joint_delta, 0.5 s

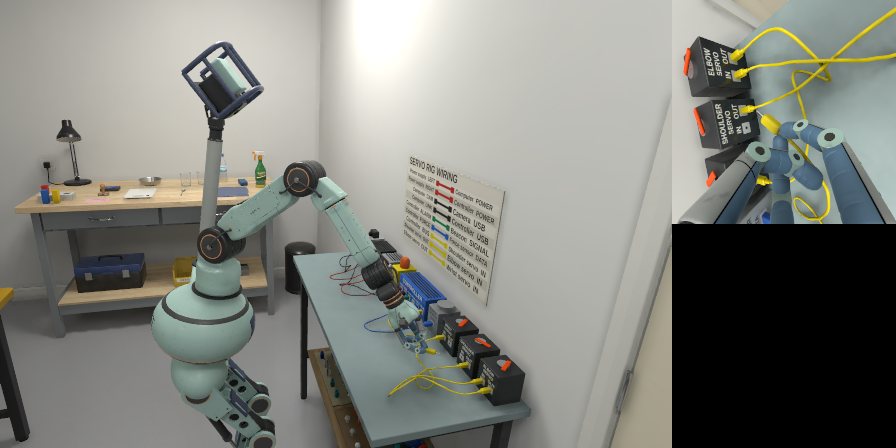R joints 36 37 98 -99 -1 -66, 519 -406 80, 47 -39 -79, -51 61 -60, 13, tips 0 28 103, 8 -1 143, -8 0 143. Torso joints 266. Base. Camera -6 -1339 795, 25 92 -32, 97 -25 3

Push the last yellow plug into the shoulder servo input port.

R535551396353348453499t500500499i485499492m514498492
